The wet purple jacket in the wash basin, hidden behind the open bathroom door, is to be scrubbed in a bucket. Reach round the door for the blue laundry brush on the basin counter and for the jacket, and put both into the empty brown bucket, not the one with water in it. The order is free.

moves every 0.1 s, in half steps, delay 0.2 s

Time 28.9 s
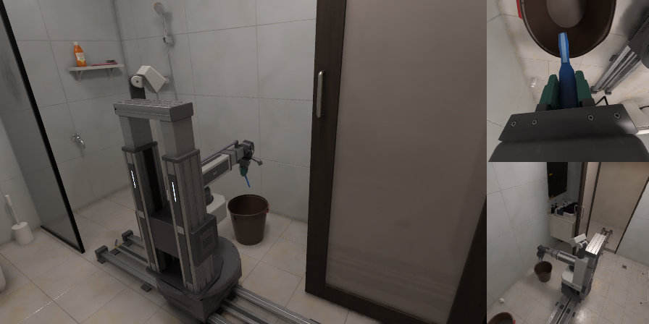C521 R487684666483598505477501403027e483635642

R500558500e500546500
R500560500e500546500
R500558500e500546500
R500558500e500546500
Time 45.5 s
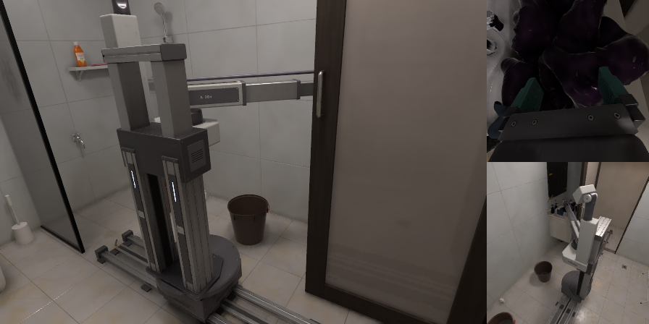C521 R670571552564564458445500416094e614538570

R500550500e502546501
R500536500e498542503
R502518501
hold
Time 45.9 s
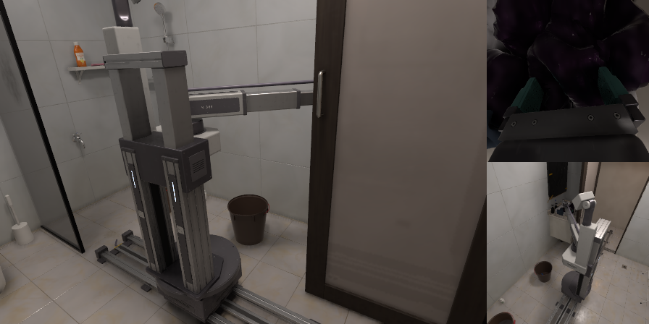C521 R670581552564565458445500416094e615548570

R500500500
hold
hold
R501502498500500500460
R501502498500500500490
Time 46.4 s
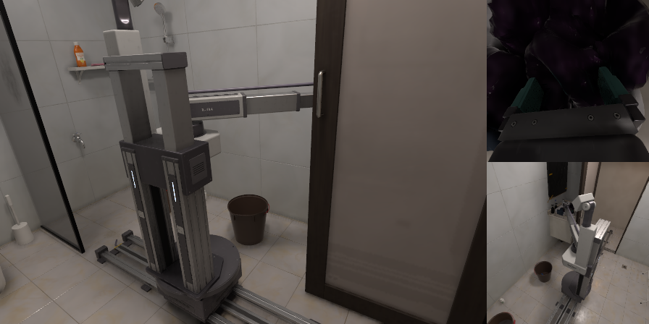C521 R670582553564564458445500416094e614551570

R500502500500500500490
R500500500500500500490
hold
R501502498501500498490
R500502500501500498490
R500500500500500500490
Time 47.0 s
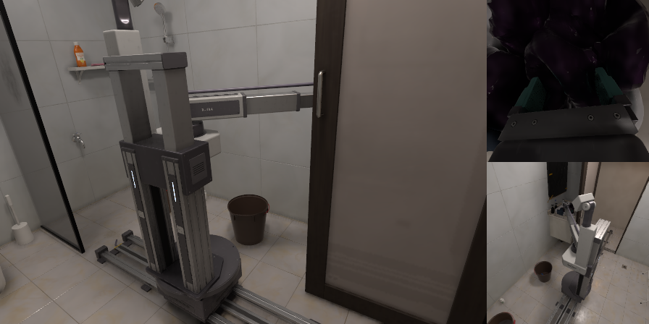C521 R670582553564564458445499416084e614551570

R500500500500500500490
R500500500502500501490
R500500500502500501490
R500500500500500500490
